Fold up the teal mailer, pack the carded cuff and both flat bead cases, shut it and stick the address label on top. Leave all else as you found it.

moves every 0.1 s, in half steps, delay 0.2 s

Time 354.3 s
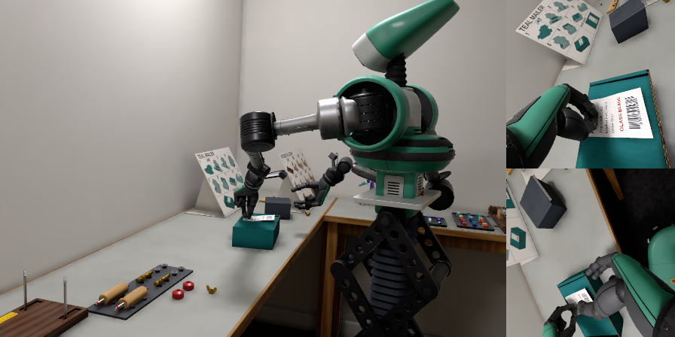C508 R544584686404527504526587543050t515514624i524579626m507579625r490540566l479539560e661569647 L502600675499600504536504407000t515459622i523445624m506444624r490460563l478461557e504519571

L500498496r500499499
L504488495r500500499
L515480496
L526482496500498500500t500504502i501498501m500498501r500501503l500501503
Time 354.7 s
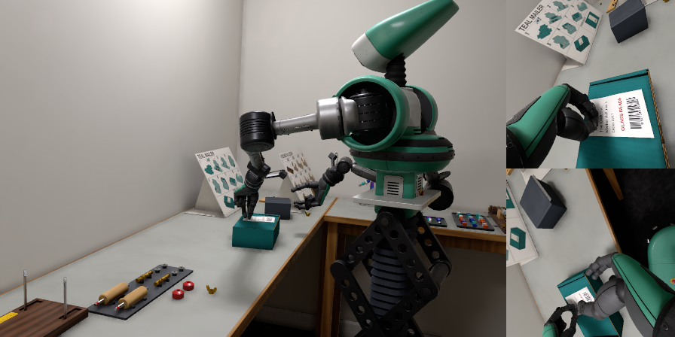C508 R544585686404527504526587543050t515514624i524579626m507579625r490540566l479539560e661569647 L503600674499600503536503407002t515461623i523443625m506443625r490459562l479460556e504519571

L534492498
L529506498i500499500r500501503
L519516497t500501500l500500501
L510522498r500500501e502506505
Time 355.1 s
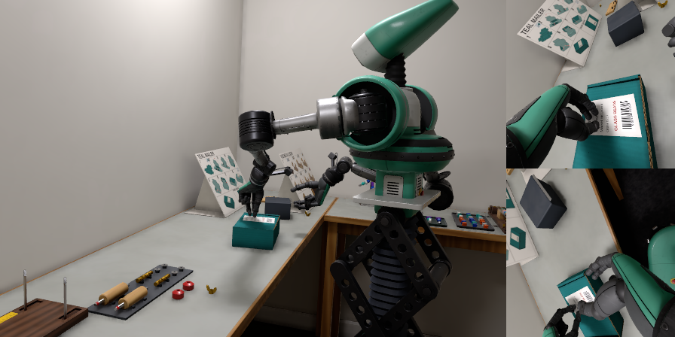C508 R544585686404527504526587543050t515514624i524579626m507579625r490540566l479539560e661569647 L508598673498600503537503407008t515465625i524442625m506442625r490460565l479461559e503519570

L503522499
L503516499
hold
Lt501499500
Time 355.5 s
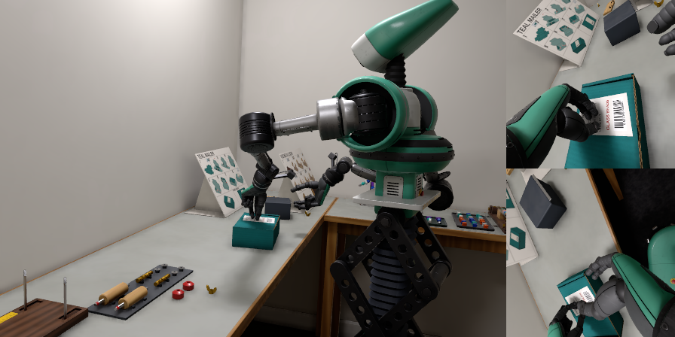C508 R544584686404527504526586543050t515514624i524579626m507579625r490540566l479539560e661569647 L509600673498600503537503407008t514465624i523442625m506442625r490460566l479461559e504520571

Lm501500500
hold
hold
Lt502500500
L500512500
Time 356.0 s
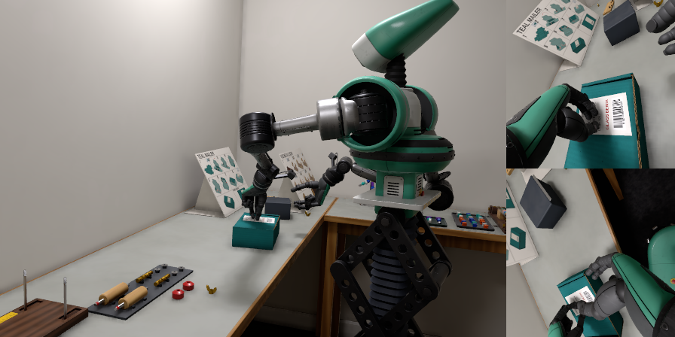C508 R544585686404527504526586543050t515514624i524579626m507579625r490540566l479539560e661569647 L510600673499600503537503407008t514465624i523442625m507442625r490460566l479461559e504520571

L504512500
L512512499
L520512496
L527512494t504501501
L533510495t504502501
L536510494t504503502m499499501
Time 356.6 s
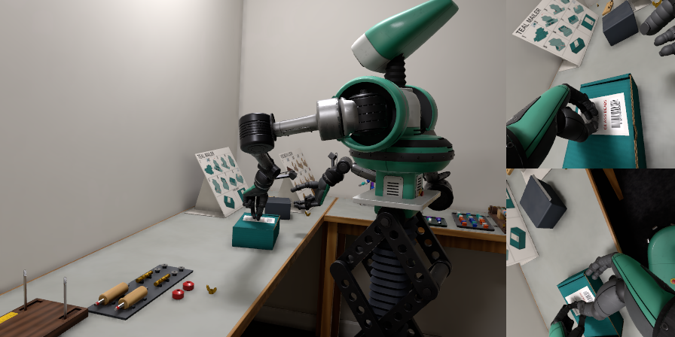C508 R544585686404527504526586543050t515514624i524579626m507579625r490540566l479539560e661569647 L512600673498600503537503407005t513462623i523442625m507442625r490460566l479461559e504521571

L533512495t504504502
L528512495t503505502m500498501
L524512495t503507502
L517512497
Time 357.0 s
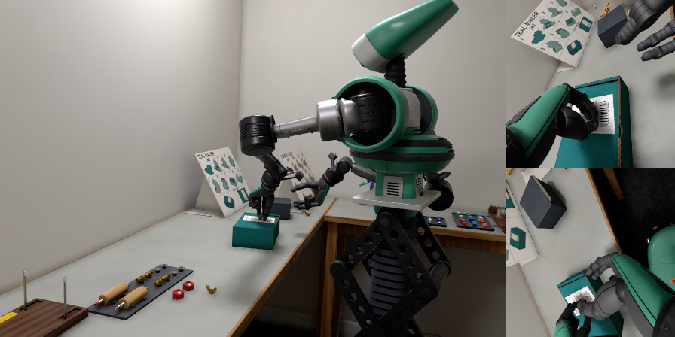C508 R544585686404527504526586543050t515514624i524579626m507579625r490540566l479539560e661569647 L517600672498600503537504407004t515461624i523442625m506442625r490460566l479461559e504522571

Lt503508501
L506510496t503508501
Lt502508502
Lt501507502
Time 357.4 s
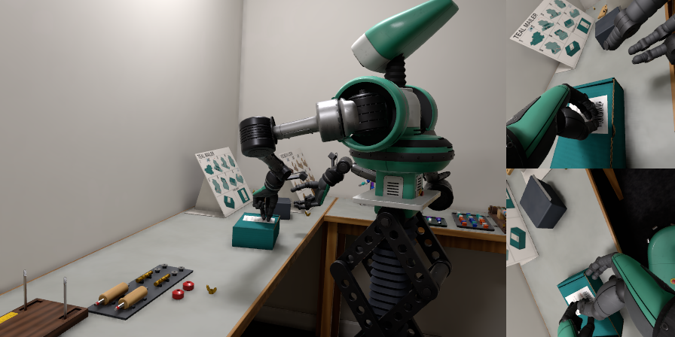C508 R544585686404527504526586543050t515514624i524579626m507579625r490540566l479539560e661569647 L520600672498600503537504407006t516463624i523442625m506442625r490460566l479461559e504523571

L500496500t500513501i500494500m500493500
L503486499t500521500i500488500m500485500
L503472497t499524499i500484501m500482500
L503460493501500498500t498513499i500485500m500486500
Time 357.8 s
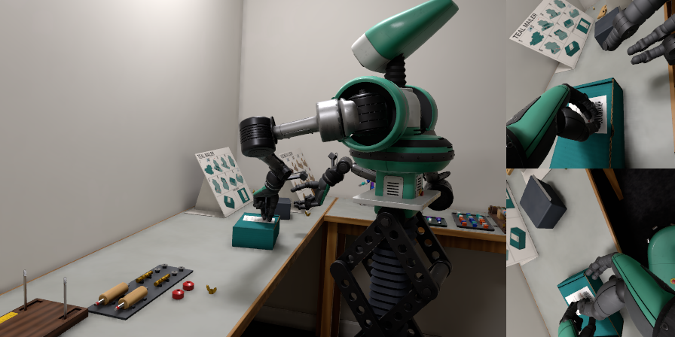C508 R544585686404527504526587543050t515514624i524579626m507579625r490540566l479539560e661569647 L520600672499600503537503407019t517472625i523438625m506437625r490460566l479461559e504522570

L501452478t498503500m500493500
L499450453t499498500m500498500
L498452431e482464433
L498452416e484460418
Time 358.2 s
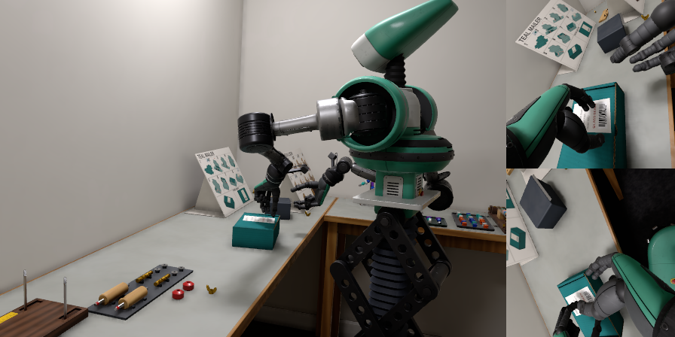C508 R544585686404527504526587543050t515514624i524579626m507579625r490540566l479539560e661569647 L521592669499600503537503407052t515488624i523422625m506420625r490460566l479461559e502518564

L498452411t500499500
L498452416
L500460428
L499470447
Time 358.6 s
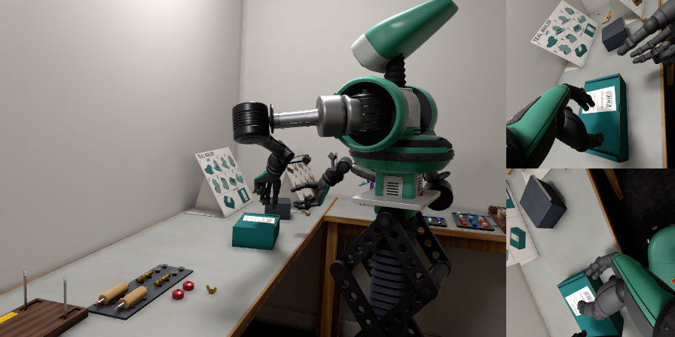C508 R544585686404527504526587543050t515514624i524579626m507579625r490540566l479539560e661569647 L520582652499600504537504407050t515486624i523421625m506421625r490460566l479461559e500511547

L499482467
L499492487499500497500
hold
hold
